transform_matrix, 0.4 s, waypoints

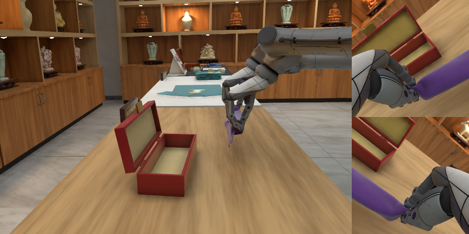R 730 -20 921, 0 0 -100, 100 -3 0, 0, tips 17 41 135, 24 56 136, 7 55 136, -11 51 132. L 735 197 920, 0 0 -100, -100 3 0, 0, tips 18 -49 134, 25 -64 136, 6 -50 135, -11 -51 132. Base. Camera 839 1049 1165, 9 -96 -25, -100 -9 -3
right matrix: 0.027 1.000 0.003 0.730 1.000 -0.027 -0.003 -0.020 -0.003 0.003 -1.000 0.921; gripper: 0.000; thumb: 0.017 0.041 0.135; index: 0.024 0.056 0.136; middle: 0.007 0.055 0.136; ring: -0.011 0.051 0.132
left matrix: -0.031 -1.000 -0.002 0.735 -1.000 0.031 0.002 0.197 -0.002 0.002 -1.000 0.920; gripper: 0.000; thumb: 0.018 -0.049 0.134; index: 0.025 -0.064 0.136; middle: 0.006 -0.050 0.135; ring: -0.011 -0.051 0.132
base: 0.000 0.000 0.000

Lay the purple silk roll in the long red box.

right matrix: 0.027 1.000 0.003 0.730 1.000 -0.027 -0.004 -0.020 -0.003 0.003 -1.000 0.922; thumb: 0.020 0.065 0.126; index: 0.022 0.041 0.130; middle: 0.006 0.048 0.132; ring: -0.011 0.052 0.132
left matrix: -0.031 -1.000 -0.001 0.734 -1.000 0.031 0.001 0.197 -0.001 0.001 -1.000 0.921; thumb: 0.020 -0.068 0.126; index: 0.023 -0.050 0.130; middle: 0.006 -0.045 0.132
base: 0.006 0.007 -0.002
